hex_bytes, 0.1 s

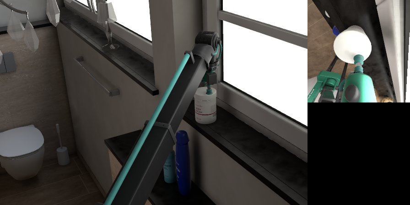R 149 619 1413, 1 100 3, 97 -2 23, 0. Camera 1040, -3 41 91, 100 7 0

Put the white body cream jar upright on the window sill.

8007FF80B8057FB7FFFFF
